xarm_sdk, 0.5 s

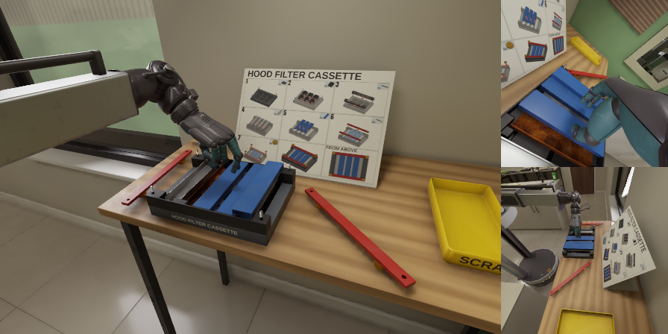R 719 -364 108, 0 -7 -100, -29 -96 6, 44, tips 16 19 121, 24 79 123, 6 78 122, -9 31 77, -18 32 69. Base. Camera 171 -512 425, 85 13 -50, 12 -99 -6
arm.set_servo_cartesian([719.3, -364.0, 108.4, 176.3, -1.0, -16.7])
arm.set_gripper_position(402)
arm.move_thumb(15.6, 19.2, 121.4)
arm.move_index(23.6, 78.8, 123.1)
arm.move_middle(6.2, 77.8, 122.4)
arm.move_ring(-8.9, 30.7, 77.1)
arm.move_little(-18.2, 31.8, 69.1)
base.move(0.0, 0.0, 0.0)

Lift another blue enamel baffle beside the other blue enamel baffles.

arm.set_servo_cartesian([721.8, -356.7, 96.8, 176.7, -0.5, -16.7])
arm.set_gripper_position(451)
arm.move_thumb(14.6, 15.2, 122.4)
arm.move_index(23.6, 79.0, 123.1)
arm.move_middle(6.2, 79.9, 123.4)
arm.move_ring(-8.9, 31.7, 78.1)
arm.move_little(-18.2, 32.8, 71.1)
base.move(0.0, 0.1, 0.0)
